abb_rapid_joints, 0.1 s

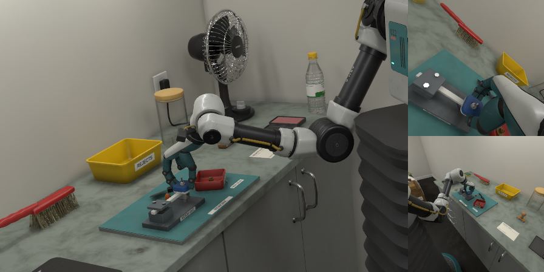R joints 26 -1 87 -25 -84 39, 550 -295 77, 0 1 -100, 73 -68 0, 36, tips 15 21 124, 23 71 125, 6 71 125, -10 43 56, -22 41 51. Torso joints 456. Base. Camera 709 1344 742, -13 -94 -31, -97 18 -14
MoveAbsJ [25.5,-0.7,87.0,-24.9,-84.2,39.5], vmax, fine, tool0;
g_MoveTo 35.9;
Set_thumb [15.5,20.5,124.1];
Set_index [22.7,71.5,125.1];
Set_middle [6.0,71.4,125.1];
Set_ring [-10.3,43.0,56.0];
Set_little [-21.9,41.5,51.1];
Set_torso [455.7];
Set_base [0.0,0.0,0.0];

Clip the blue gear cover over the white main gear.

MoveAbsJ [25.8,-0.5,87.2,-24.4,-84.6,38.8], vmax, fine, tool0;
g_MoveTo 21.7;
Set_thumb [16.0,29.0,122.1];
Set_index [22.7,66.4,124.1];
Set_middle [6.0,66.4,123.6];
Set_ring [-10.5,43.3,55.8];
Set_little [-21.5,41.4,51.0];
Set_base [-0.2,0.0,0.0];
